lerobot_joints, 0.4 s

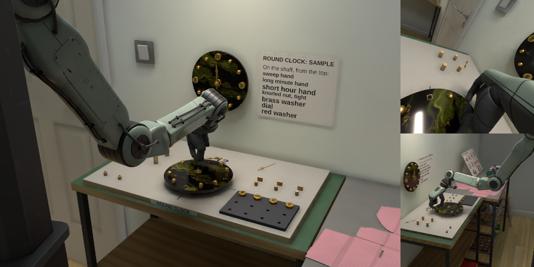R joints 24 25 71 30 -74 -56, 680 -145 900, 0 0 -100, 87 49 0, 0, tips 22 42 129, 25 67 131, 8 53 78, -13 50 70. Torso joints 768. Base. Camera -572 -467 1517, 90 22 -38, 23 -97 -2
{"j1.pos": 23.9, "j2.pos": 24.9, "j3.pos": 71.2, "j4.pos": 30.2, "j5.pos": -73.9, "j6.pos": -56.0, "grip.pos": 0, "thumb_x.pos": 22.1, "thumb_y.pos": 41.9, "thumb_z.pos": 128.5, "index_x.pos": 25.0, "index_y.pos": 67.5, "index_z.pos": 130.9, "middle_x.pos": 8.0, "middle_y.pos": 53.5, "middle_z.pos": 78.4, "ring_x.pos": -13.5, "ring_y.pos": 49.8, "ring_z.pos": 69.6, "t1.pos": 768.5, "forward.pos": 0.0, "left.pos": 0.0, "turn_left.pos": 0.0}

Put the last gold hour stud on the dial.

{"j1.pos": 23.9, "j2.pos": 25.0, "j3.pos": 69.8, "j4.pos": 30.4, "j5.pos": -72.8, "j6.pos": -56.6, "grip.pos": 0, "thumb_x.pos": 23.2, "thumb_y.pos": 46.6, "thumb_z.pos": 127.1, "index_x.pos": 25.6, "index_y.pos": 63.7, "index_z.pos": 129.0, "middle_x.pos": 8.0, "middle_y.pos": 53.5, "middle_z.pos": 77.9, "ring_x.pos": -13.5, "ring_y.pos": 49.8, "ring_z.pos": 69.5, "t1.pos": 768.3, "forward.pos": 0.0, "left.pos": 0.0, "turn_left.pos": 0.0}
